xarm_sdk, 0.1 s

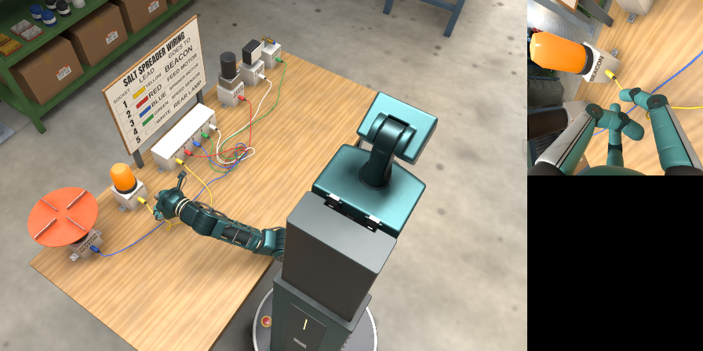R -126 589 111, 3 72 -69, -3 -69 -72, 24, tips 0 29 107, 14 8 152, -14 8 152. Base. Camera -528 -97 1320, 47 32 -83, 57 -82 0
arm.set_servo_cartesian([-126.4, 589.3, 111.1, -133.9, 0.1, -2.3])
arm.set_gripper_position(140)
arm.move_thumb(0.0, 29.2, 106.7)
arm.move_index(13.9, 8.0, 152.1)
arm.move_middle(-13.9, 8.0, 152.4)
base.move(0.0, 0.0, 0.0)

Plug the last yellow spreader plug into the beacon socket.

arm.set_servo_cartesian([-124.4, 552.9, 128.0, -134.0, 0.0, -2.5])
arm.set_gripper_position(139)
arm.move_thumb(0.0, 29.8, 106.0)
arm.move_index(13.8, 8.1, 152.1)
arm.move_middle(-14.4, 8.0, 152.5)
